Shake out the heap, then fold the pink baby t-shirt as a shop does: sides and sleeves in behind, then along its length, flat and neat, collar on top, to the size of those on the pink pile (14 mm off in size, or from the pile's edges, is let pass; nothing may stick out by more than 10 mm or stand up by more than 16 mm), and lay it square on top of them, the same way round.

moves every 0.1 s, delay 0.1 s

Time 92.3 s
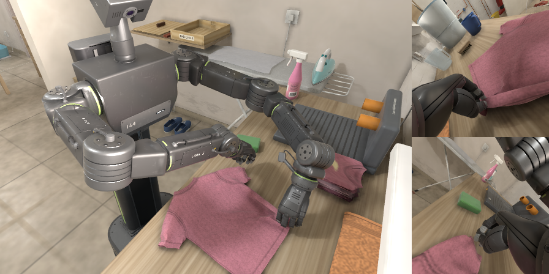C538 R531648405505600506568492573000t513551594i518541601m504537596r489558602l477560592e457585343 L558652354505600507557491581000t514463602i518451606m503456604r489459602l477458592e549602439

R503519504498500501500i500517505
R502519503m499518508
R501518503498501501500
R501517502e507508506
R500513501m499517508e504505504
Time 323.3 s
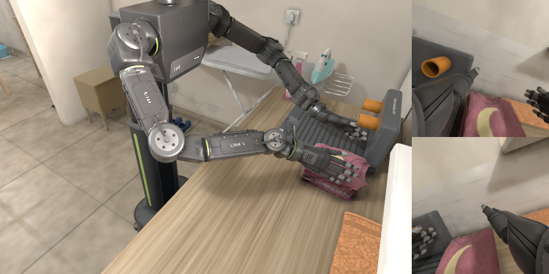C538 R598630392576545546556491417024t546587563i522620582m504629586r485622582l467604570e477607382 L611630414487545412402509519024t547413562i523379581m504373589r485378582l467397571e571597527

R500503497513501491500 L502503500487499508500
R500503497512501492500 L502503500488499508500
R500502497511501492500 L502503500489500507500
R500502498510501493500 L502502499490500507500
R500503499509501493500 L501503499490500506500
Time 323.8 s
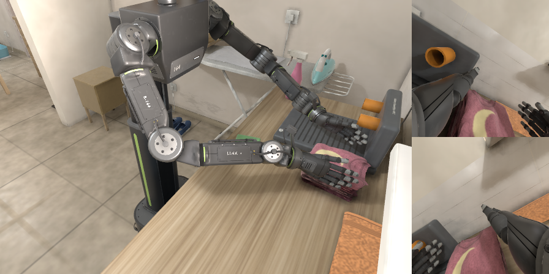C538 R599630391581527552554500416024t546587563i522620582m504629586r485622582l467604570e476613387 L613630413483527405402500517024t547413562i523379581m504373589r485378582l467397571e566606526

R501503500508501494500 L501504499491499505500
R501505502507501494500 L500505498492499504500
R502505503507502495500 L499506497493500504500
R503507504506502495500 L498506496493500504500
R504506505505502496500 L497505496494500503500
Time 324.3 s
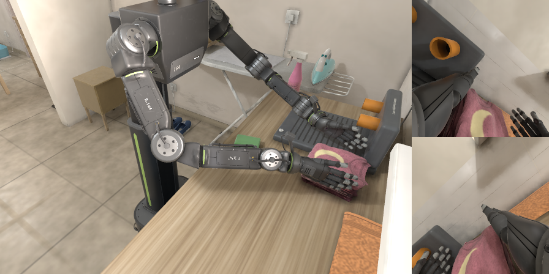C538 R600632391583514554554505416024t546587563i522620582m504629586r485622582l467604570e477618393 L614632412482514403402495518024t547413562i523379581m504373589r485378582l467397571e561612522

R504505505503501497500 L497505496
R504503506 L496503495498500501500
R504500507 L495501495
R504499507 L495499494
R504499508 L495499494
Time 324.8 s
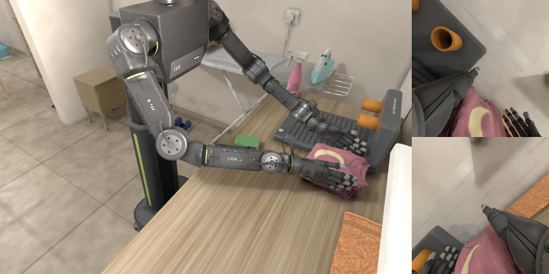C538 R602634393584508553553507415024t546587563i522620582m504629586r485622582l467604570e479620399 L613634410481508402402493518024t547413562i523379581m504373589r485378582l467397571e558615519

R504499508 L495499494
R504499508 L495499494
R502499506 L495499496
R501499505 L496499497
R500499503
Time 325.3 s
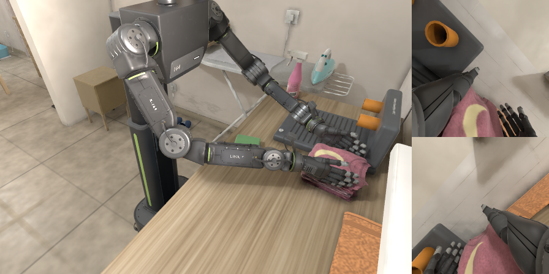C538 R604634396584508553553507415024t546587563i522620582m504629586r485622582l467604570e481621401 L611634408481508402402493518024t547413562i523379581m504373589r485378582l467397571e557616517

L498499499
hold
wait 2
R499499501 L498499501
R498499502 L498499502
R498499503 L498499503
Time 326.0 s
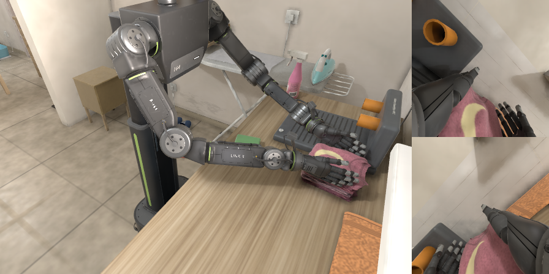C538 R604634397584508553553507415024t546587563i522620582m504629586r485622582l467604570e481621402 L610634407481508402402493518024t547413562i523379581m504373589r485378582l467397571e557616516

R497499504 L498499504
R497499505 L497499505
R497499505 L497499505
R498499505 L497499504
R498499504 L498499504
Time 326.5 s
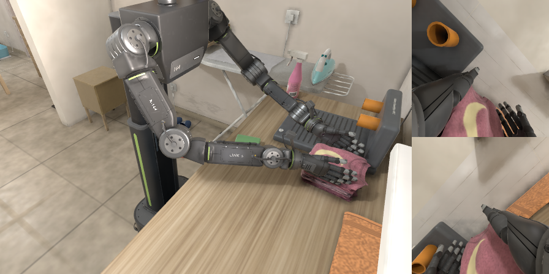C538 R604634398584508553553507415024t546587563i522620582m504629586r485622582l467604570e481621402 L610634409481508402402493518024t547413562i523379581m504373589r485378582l467397571e556616518

Rl499500500
hold
hold
Rl499499500
hold
Rl499498501
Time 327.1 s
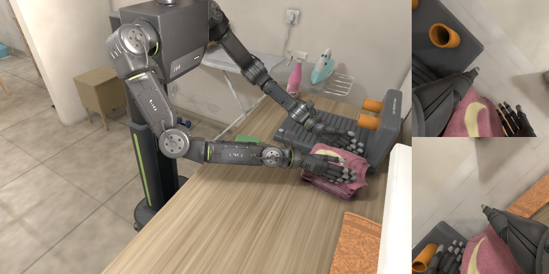C538 R603634399584508553553507415024t546587563i522620582m504629586r485622582l467605570e480622403 L610634409481508402402493518024t547413562i523379581m504373589r485378582l467397571e556617519

Rl499498502
Rl499498502 L498499499
Rl499498502 L497499498
L497499496
R500500500l499498502 L496499494
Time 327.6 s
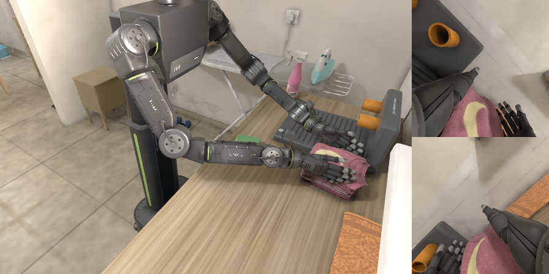C538 R603633399584508553553507415024t546587563i522620582m504629586r485622582l467602572e480622403 L609634409481508402402493518024t547413562i523379581m504373589r485378582l467397571e556617519

L496499493
L495499494
R500499501 L496499496
R499499502l499500501 L496499498
R498499503 L497499501
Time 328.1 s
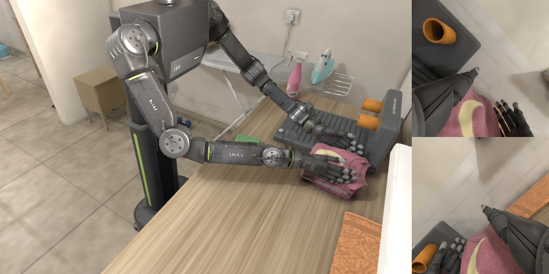C538 R604634399584508553552507415024t546587563i522620582m504629586r485622582l467602573e481622403 L608634406481508402402493518024t547413562i523379581m504373589r485378582l467397571e555617517

R496499503l499501500 L496499502
R496499503 L496499504
R495499504l499500499 L495499504
R495499504 L495499504
R495499503 L495499503
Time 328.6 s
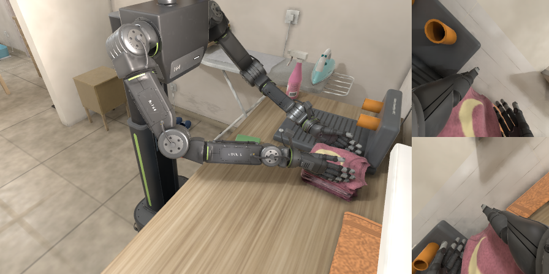C538 R603633400584508553552507415024t546587563i522620582m504629586r485622582l467602573e480623403 L607634407481508402402493518024t547413562i523379581m504373589r485378582l467397571e555618518

Rl500499500
Rl499502496
Rl499503495
Rl499503494
Rl499503495
Rl499501497
Rl499501496
R498499501l499502495 L498499501
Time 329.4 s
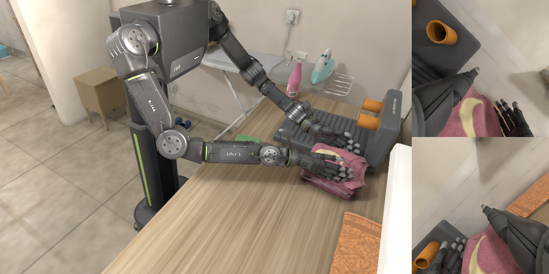C538 R602633400584508553553507415024t546587563i522620582m504629586r485622582l467603573e479623403 L606634408481508402402493518024t547413562i523379581m504373589r485378582l467397571e555618519

R497499502l499503493 L497499502
R497499503l500501498 L497499503
R497499503l501499502 L497499503
L497499502
Rl500499503
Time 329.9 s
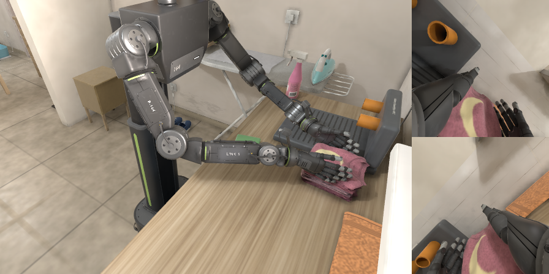C538 R601633401584508553552507415024t546587563i522620582m504629586r485622582l466604568e478624404 L606634408481508402402493518024t547413562i523379581m504373589r485378582l467397571e554618520

R498499501l500499502
Rl500499502
hold
hold
R498500499 L500499502
R496499496 L501499504
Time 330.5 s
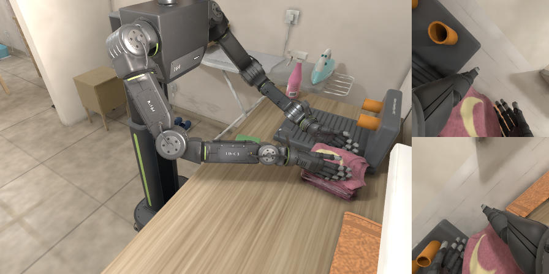C538 R601633401584508553553507415024t546587563i522620582m504629586r485622582l467603572e478624404 L605634409481508402402493518024t547413562i523379581m504373589r485378582l467397571e554618520

R494499493 L503499507
R492499490 L504499509
R491499488 L505499511
R490499487 L506498512
R491498489 L505498511
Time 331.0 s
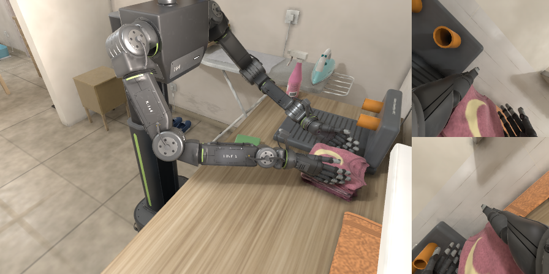C538 R599633398584508553552507415024t546587563i522620582m504629586r485622582l467603572e476623401 L607634412481508402402493518024t547413562i523379581m504373589r485378582l467397571e555618522

R492498491 L504498509
R494496494499500501500 L502497506501500499500
R495494496498499502500 L501494504503500498500
R496491497495498504500e499487479 L500490502506500497500
R497488498493498506500e500482473 L500488501508501496500
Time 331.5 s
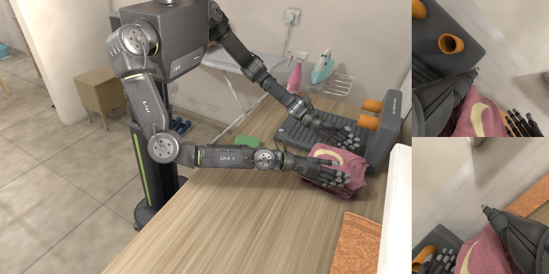C538 R596632395584510553553507415024t546587563i522620582m504629586r485622582l467603572e473622397 L609632415481510402402494518024t547413562i523379581m504373589r485378582l467397571e557616525

R498488498491498508500 L500488501510501495500
R498489499490498508500 L499489501511501494500e524471507
R498491500489498508500 L499491501512501493500
R498493501488499508500 L498493502513501492500
R498494502487499509500 L498495501513501491500
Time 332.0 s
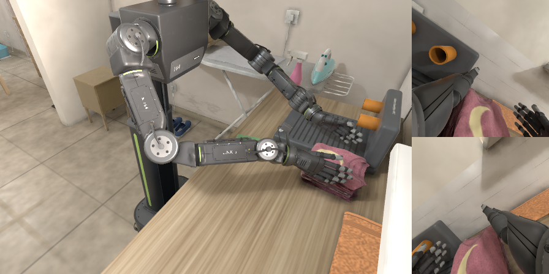C538 R596629394581526553554501416024t546587563i522620582m504629586r485622582l467603572e473615387 L609629415482526405402499518024t547413562i523379581m504373589r485378582l467397571e565607529

R499495503486499509500 L497495501514501490500
R499496504485498510500 L497495500514501489500
R499496504484498510500 L497496500515500488500
R499496504483498510500 L496496500516501488500
R498495504482498510500e511480489 L496496500516501488500
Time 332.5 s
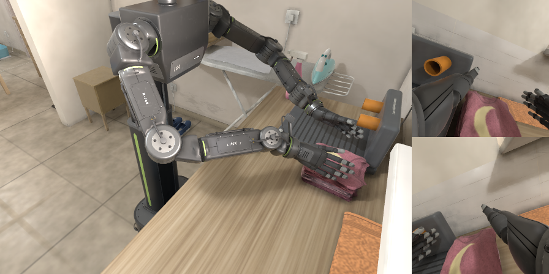C538 R596628395575546547556491418024t546587563i522620582m504629586r485622582l467603572e475608381 L609628415487546412402509520024t547413562i523379581m504373589r485378582l467397571e571596529

R498495505482498509500e512480490 L496496500516501487500
R498496505482498509500 L496496500515501487500
R499496505483498509500 L495496500515502487500
R499496504483498509500 L496496500515503488500e508479490
R499496503483497508500 L496497501514503488500e508478490
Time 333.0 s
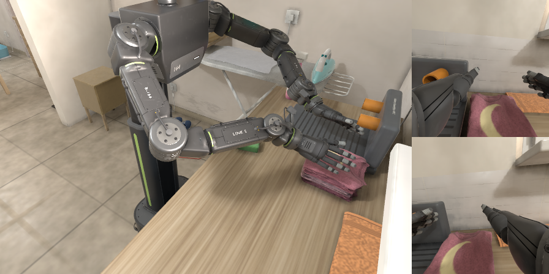C538 R595627396567566534560479423024t546587563i522620582m504629586r485622582l467603572e479601377 L608627415496566425406522525024t547413562i523379581m504373589r485378582l467397571e576587527

R498496503483496508500 L497497501514504488500
R498496502483494508500 L498496502514505488500
R497496501483493509500 L498496503515506487500
R497497501482492509500 L498496504516507487500
R496496500482492510500e510478495 L499496504516508487500
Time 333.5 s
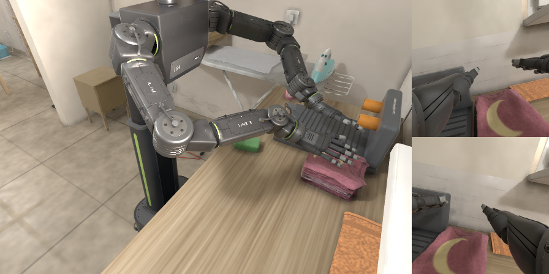C538 R595626396557580520568468434024t546587563i522620582m504629586r485622582l467603572e483595376 L607627416504580440412532536024t547413562i523379581m504373589r485378582l467397571e579579524

R496496500482491510500e510477495 L499496505516509487500
R496496500482491510500e510478496 L500496505516509487500
R496497500483491509500e509480497 L500496505516509488500
R496497500483491509500 L500497505515508488500
R496497500485491509500 L500497505514508489500
